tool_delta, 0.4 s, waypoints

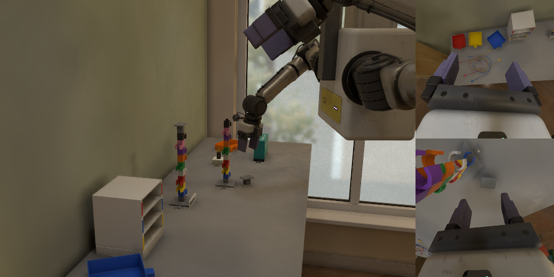R 160 484 1715, -13 99 5, 70 6 71, 60. L 102 36 829, -76 63 17, 41 26 87, 94. Base. Camera 643, 0 25 97, 100 0 0

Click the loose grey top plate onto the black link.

R486509611486535525500 L500500500 B500500500
